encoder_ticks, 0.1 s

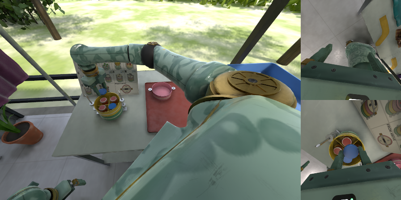R joints 86 26 -83 68 115 -108 59, 582 -182 967, 0 0 -100, 30 -95 0, 45. L joints 2 5 -9 112 56 -136 61, 343 218 769, 0 0 -100, 0 -100 0, 110. Torso joints 355. Base. Head -50 52. Camera 109 -57 1385, 40 -47 -78, -76 -65 0
3025,2344,1103,2823,3357,822,2715,45,2067,2108,1951,3322,2681,502,2745,110,355,0,0,2048,1483,2634

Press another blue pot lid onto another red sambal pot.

3005,2284,1107,2739,3319,854,2675,36,2066,2108,1951,3322,2682,502,2745,110,355,0,0,2048,1483,2634
